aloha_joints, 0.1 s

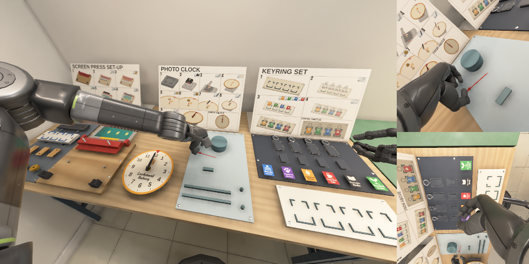R joints 96 79 -62 100 -76 92 -26, 498 -379 973, 56 67 -50, -32 -38 -87, 10, tips 15 35 124, 23 59 125, 6 59 125, -10 41 66, -22 39 60. L joints 127 33 -126 114 62 -43 73, 529 84 832, 2 -1 -100, -92 39 -3, 8, tips 18 -31 107, 18 -64 108, 6 -43 74, -10 -40 66, -21 -39 60. Torso joints 170. Base. Head 10 32. Camera 174 14 1256, 72 15 -67, 17 -99 -3
[2.219, 0.584, -2.199, 1.981, 1.081, -0.751, 1.275, 0.08, 0.018, -0.031, 0.107, 0.018, -0.064, 0.108, 0.006, -0.043, 0.074, -0.010, -0.040, 0.066, -0.021, -0.039, 0.060, 1.678, 1.375, -1.090, 1.742, -1.327, 1.614, -0.459, 0.10, 0.015, 0.035, 0.124, 0.023, 0.059, 0.125, 0.006, 0.059, 0.125, -0.010, 0.041, 0.066, -0.022, 0.039, 0.060, 0.170, 0.000, 0.000, 0.000, 0.173, 0.559]

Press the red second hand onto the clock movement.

[2.176, 0.588, -2.200, 1.978, 1.025, -0.738, 1.298, 0.08, 0.018, -0.031, 0.107, 0.018, -0.064, 0.108, 0.006, -0.043, 0.074, -0.010, -0.040, 0.066, -0.022, -0.039, 0.059, 1.678, 1.374, -1.090, 1.742, -1.327, 1.614, -0.459, 0.10, 0.015, 0.035, 0.124, 0.023, 0.059, 0.125, 0.006, 0.059, 0.125, -0.010, 0.040, 0.066, -0.021, 0.039, 0.060, 0.170, 0.000, 0.000, 0.000, 0.172, 0.559]
